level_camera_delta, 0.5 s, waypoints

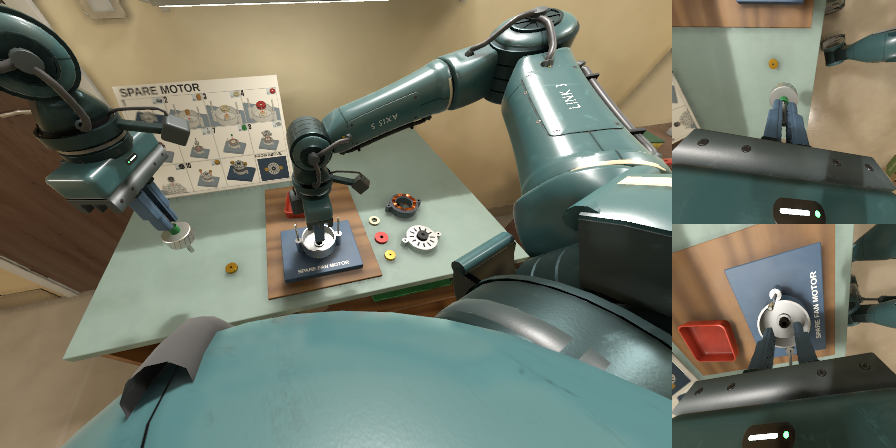R -39 388 309, 0 100 1, 22 1 -98, 27. L -263 259 228, 0 100 0, 0 0 -100, 7. Base. Head -29 50. Camera 482, 0 76 64, 100 0 0

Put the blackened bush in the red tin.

R499531499 L500499500500500500493 E500500
